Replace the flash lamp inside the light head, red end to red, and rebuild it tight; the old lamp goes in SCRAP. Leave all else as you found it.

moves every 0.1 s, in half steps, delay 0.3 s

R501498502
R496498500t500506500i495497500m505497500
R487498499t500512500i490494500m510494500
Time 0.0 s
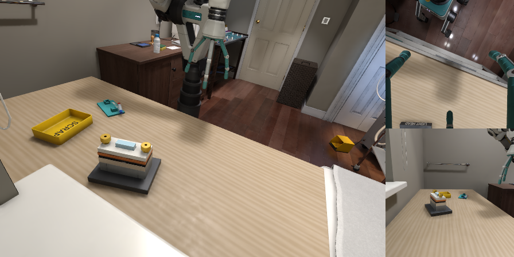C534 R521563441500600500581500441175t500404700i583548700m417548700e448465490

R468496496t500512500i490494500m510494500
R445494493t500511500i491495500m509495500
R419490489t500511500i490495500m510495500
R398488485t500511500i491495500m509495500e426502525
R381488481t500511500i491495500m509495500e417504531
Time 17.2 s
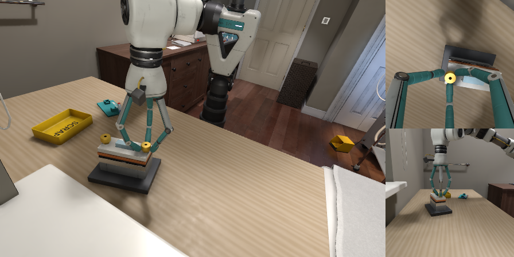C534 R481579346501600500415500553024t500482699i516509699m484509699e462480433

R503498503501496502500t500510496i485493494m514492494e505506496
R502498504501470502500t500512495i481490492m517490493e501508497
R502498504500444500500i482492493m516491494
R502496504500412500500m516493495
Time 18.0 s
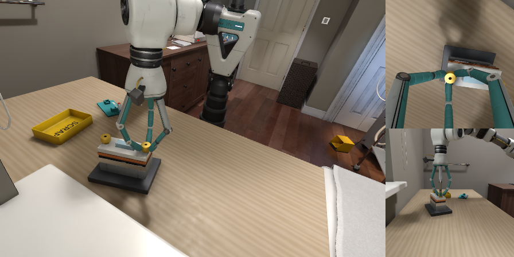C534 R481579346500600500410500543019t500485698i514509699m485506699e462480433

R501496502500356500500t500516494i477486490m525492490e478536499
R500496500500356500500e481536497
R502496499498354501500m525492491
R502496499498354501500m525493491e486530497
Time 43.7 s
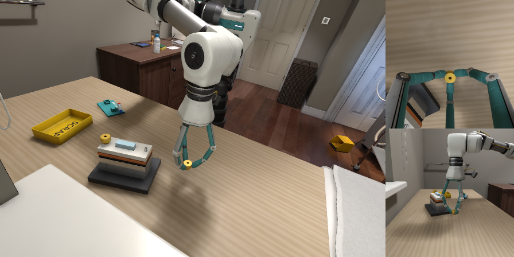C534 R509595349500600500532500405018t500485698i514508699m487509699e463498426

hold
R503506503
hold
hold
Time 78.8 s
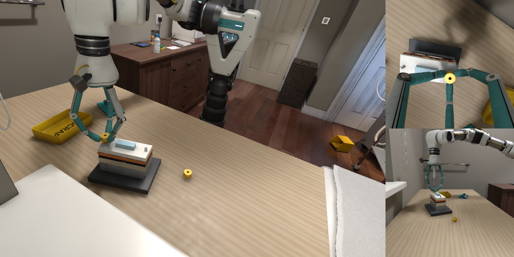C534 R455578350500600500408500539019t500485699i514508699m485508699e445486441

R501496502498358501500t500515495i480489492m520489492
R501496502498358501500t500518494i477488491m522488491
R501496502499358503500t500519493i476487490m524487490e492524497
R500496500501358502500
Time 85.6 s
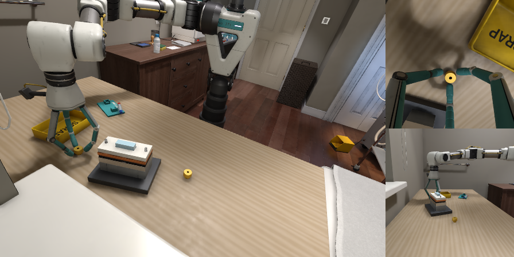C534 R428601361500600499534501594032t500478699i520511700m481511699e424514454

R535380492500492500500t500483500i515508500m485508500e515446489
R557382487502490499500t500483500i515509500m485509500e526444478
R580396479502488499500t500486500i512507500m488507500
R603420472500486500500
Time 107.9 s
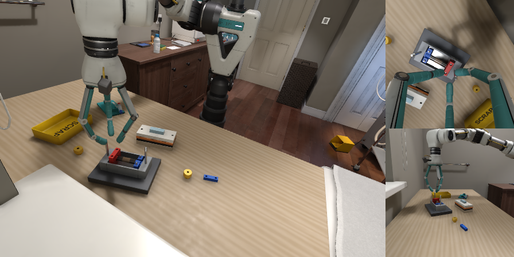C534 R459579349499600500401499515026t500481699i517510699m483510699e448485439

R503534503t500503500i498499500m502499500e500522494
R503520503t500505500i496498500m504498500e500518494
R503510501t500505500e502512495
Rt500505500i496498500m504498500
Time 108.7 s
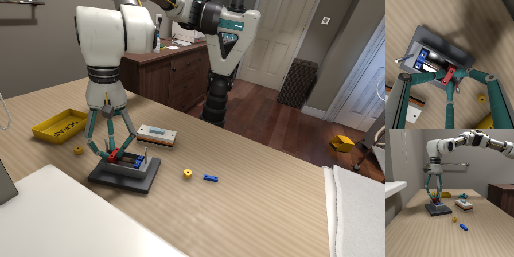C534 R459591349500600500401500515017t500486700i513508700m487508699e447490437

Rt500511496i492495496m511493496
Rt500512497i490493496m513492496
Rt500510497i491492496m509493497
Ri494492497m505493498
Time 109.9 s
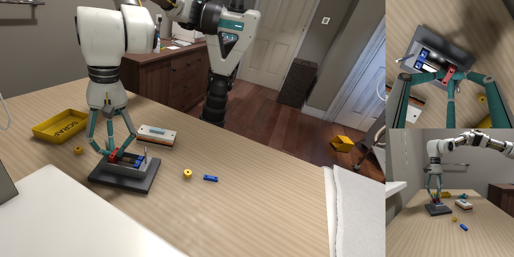C534 R459591349500600500401500515008t500486699i506507698m494507697e447490437

R503478501
R503460501
R503444503
R505418502
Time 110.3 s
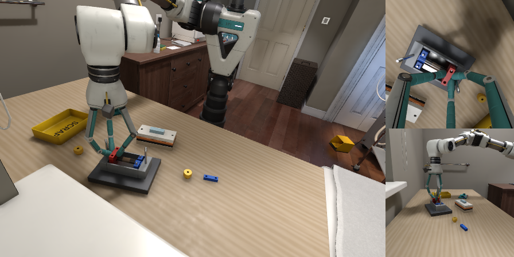C534 R459590349500600500401500515008t500486699i506507698m494507697e447490437

R513398505500498500500e509458511
R549406512499492498500e514450513
R586430524500484500500
R619468530500472500500
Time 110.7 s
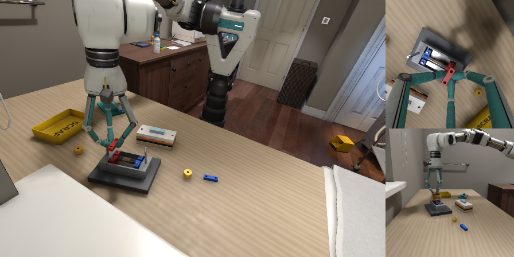C534 R459581349500600500401500515008t500486699i506507698m494507697e447487438

R633496533500462500500
R637518536500454500500
R637534536500452500500e527500482
R634548535502450499500e533508475
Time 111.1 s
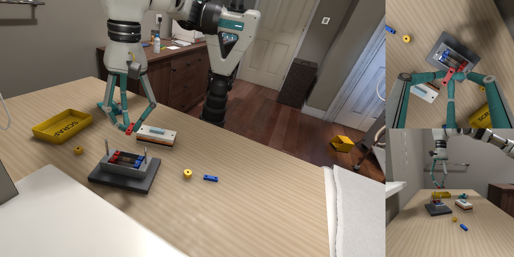C534 R472571353500600500400500505008t500486699i506507698m494507697e449479441

R631558533502450499500e534516473
R625568534502448499500e535528466
R615578532500448500500e535536464
R600590527499450498500e533542464
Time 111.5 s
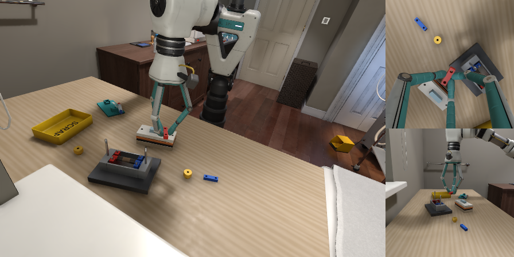C534 R493577359500600500402500478008t500486699i506507698m494507697e454477439

R584596523499456498500
R559590516499466498500
R534576509500478500500
R518556506500488500500
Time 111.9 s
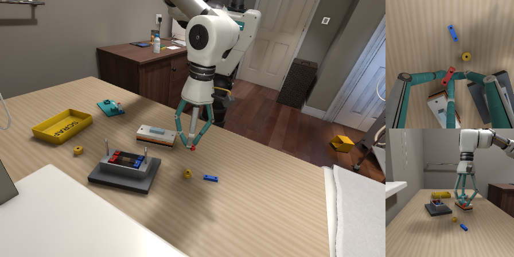C534 R511590363500600500412500452008t500486699i506507698m494507697e460481433

R508538503
hold
R503508501
hold
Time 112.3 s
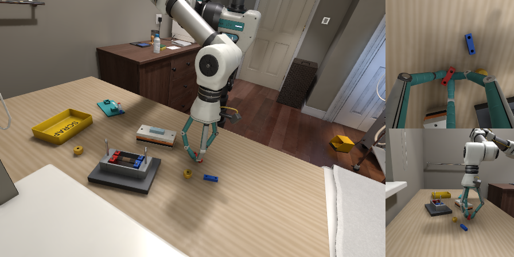C534 R517602365500600500419500441008t500486699i506507698m494507697e463489429

hold
hold
hold
hold
Rt500505499i497497499m502497499
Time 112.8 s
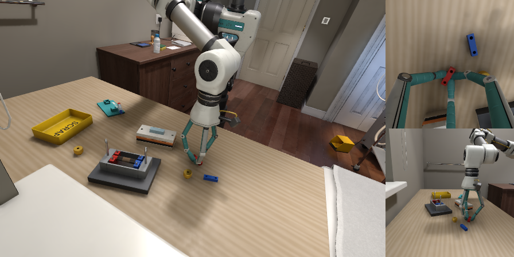C534 R517604365500600500420500441008t500486699i506507698m494507697e464490428

Rt500501500i500500501m500500501
Rt500499500i501500500m499500500
Rt500498500i502500500m499500500
Rt500498499i502501499m498501499
Rt500498500i503501500m497501500
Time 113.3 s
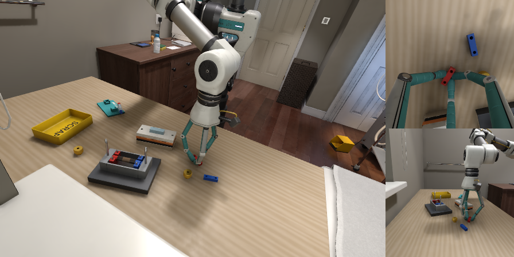C534 R517604365500600500419500441010t500485700i506508699m494508698e464490428

Rt500496500i507502501m493502501
Rt500497500i507502501m493502501
Ri506501501m494501501
Rm496500501
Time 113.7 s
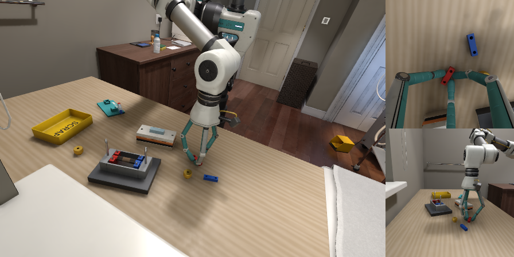C534 R517604365500600500419500441015t500483699i509508698m491508698e464490428

R503492501
R503482501i501500500
R500462500500498500500i499499500m501499500
R497436499500496500500t500504499i494496498m506496498
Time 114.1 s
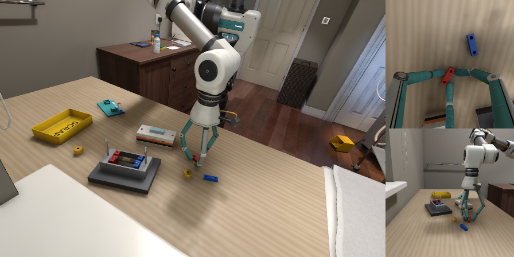C534 R517604365500600500419500441025t500480699i516510699m484510699e464490428

R484412494500488500500t500501500i499499500m501500500
R463394490500478500500t500501500i498499500m502499500e475460528
R438394481500466500500t500505499i494497498m506497498e466466532
R411404470500456500500t500500501i502501501m498501501e459478532
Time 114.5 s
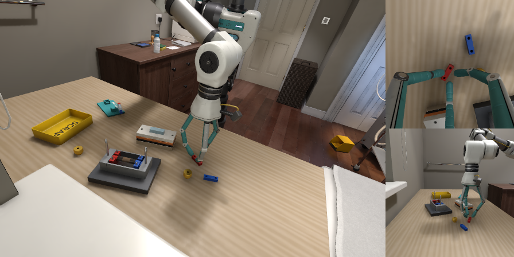C534 R516598365500600500420500440019t500482699i513507698m487507698e463488429

R393424463500450500500
R378444458500448500500
R371462457501446502500
R368474456501444502500
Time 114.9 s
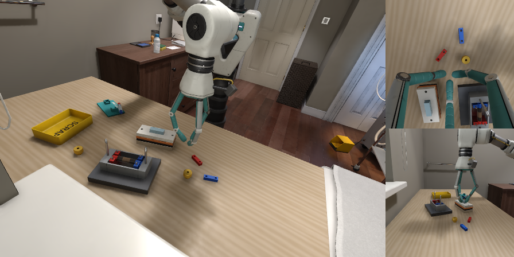C534 R506582361500600500433500426017t500484699i512507699m488507699e458482434

R371484457499446503500e473538503
R381492459499448503500e480538500
R402496468499454503500e490532496
R430502478501464502500e498526494
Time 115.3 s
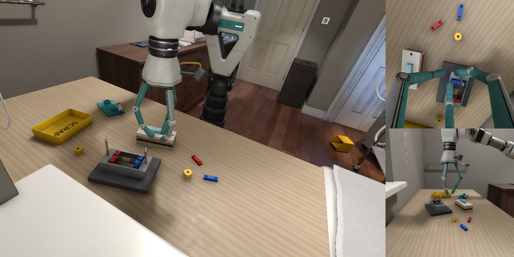C534 R485575353501600500458500409023t500482700i515509700m485509700e450485437

R457502486500476500500
R480498493
hold
hold
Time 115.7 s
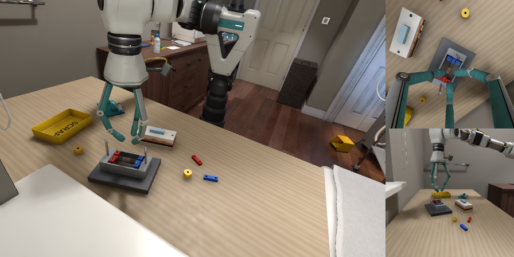C534 R470575348500600500481500402023t500482700i515509700m484509700e447490437

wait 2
R503508501
R503520501499500503500
R501546502
R501566502
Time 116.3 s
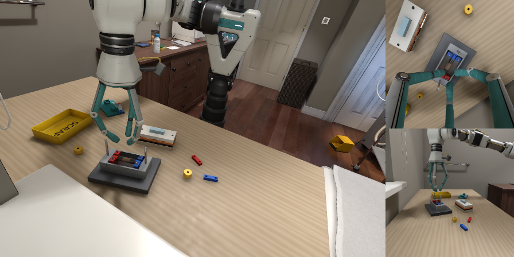C534 R468575347500600500485500401023t500482700i515509700m484509700e447491437

R502578504
R503578501e500542489
R503562503e503532488
R503542501t500503500i497498500m503498500
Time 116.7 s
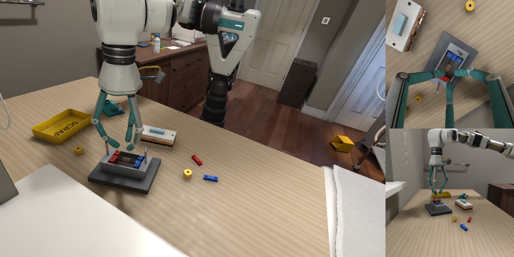C534 R468581347499600500485500401023t500482700i515509700m484509700e447494436

R503524501t500506500i495497500m505497500
Ri495497500
Rt500501500i495497500m505497500
Ri494496499m505497499
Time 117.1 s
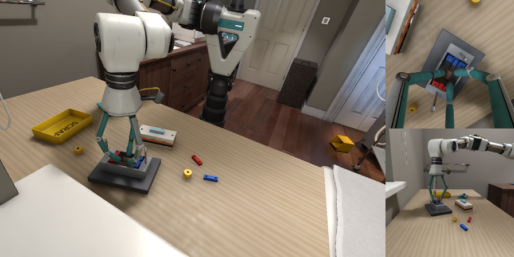C534 R468592347499600500485500401022t500483700i515508700m485509700e447499435

Rt500500499i494496499m506496499
Ri494496499m505496499
hold
Rt500501500i495496500m505496500
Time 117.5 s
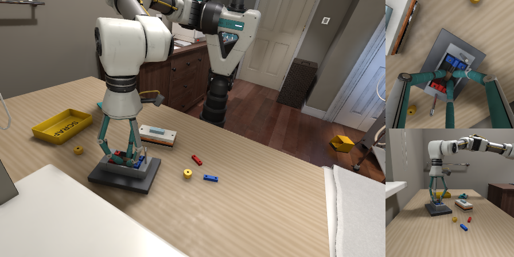C534 R468594347499600499485499401014t500484700i510507700m490507700e447500435

Ri495495499
Rm506496499
R502502504t500505498i493494496m506495496
Rt500510497i488492494m511492494
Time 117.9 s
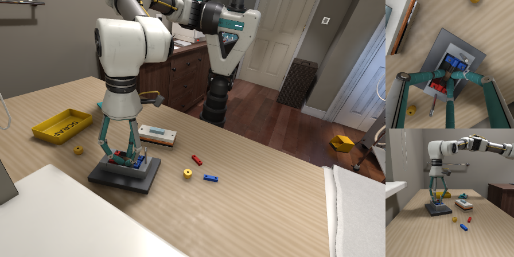C534 R468594347499600499485499401011t500483700i507506701m492506700e447500435

R502496504t500513495i485489492m514490492
R502488504t500512496
R503472503
R503452503m513490494
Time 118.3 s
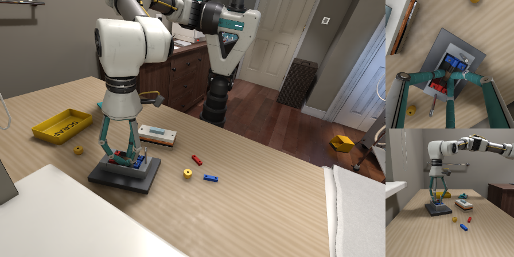C534 R468594347499600499485499401008t500483699i505505700m494505700e447500435

R503426503
R503400501e509458505
R489390511500502500500e498450516
R462396529500508500500e478452531
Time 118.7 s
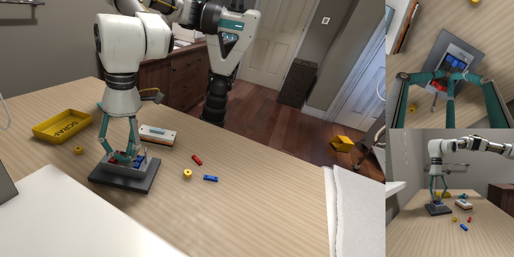C534 R468591347499600500485499401007t500484699i504505700m495505699e446498435

R430424551502518499500e454462550
R404458567502532499500e433476563
R391490576502544499500e428490572
R386512581500552500500e424500578
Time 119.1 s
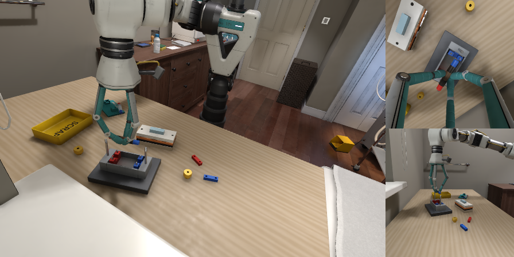C534 R466575348499600499483499401007t500484699i504505700m495505699e445491438

R385522581500556500500e428506576
R385532581501560502500e434512576
R386536579501560502500e442514572
R386538579500560500500e445516575
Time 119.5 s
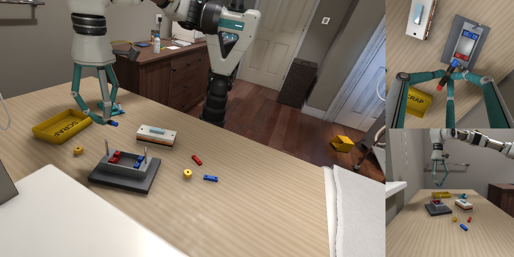C534 R449571359500600500463500407007t500484699i504505700m495505699e434487450

R386540581500560500500e448522572
R386542579500560500500e454520571
R393542576501558502500
R403538567501556502500
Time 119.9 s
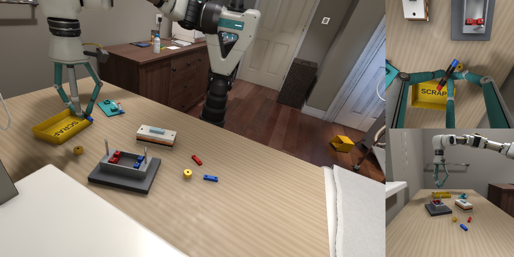C534 R430577371499600500435500424007t500484699i504505700m495505699e423488462

R422532557501548502500e470534547
R444524541500538500500e475538534
R464516528500524500500
R482506514500514500500
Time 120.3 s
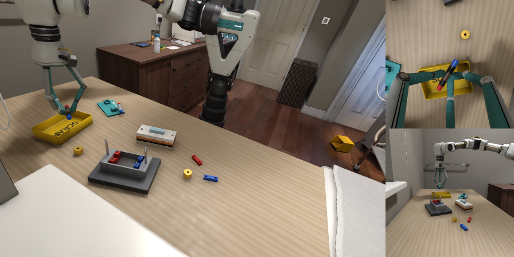C534 R411584383499600500414500449007t500484699i504505700m495505699e416491473

R494500507
hold
hold
hold
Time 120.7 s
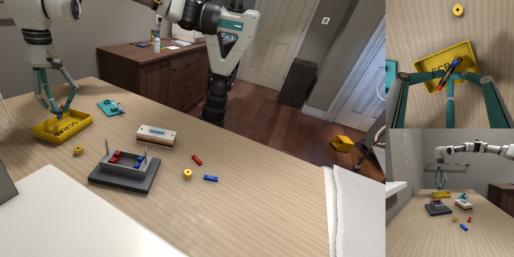C534 R403588388500600500406500465007t500484699i504505700m495505699e412495478

R505506502
R505518502
R507540501
R507558501
R505564502
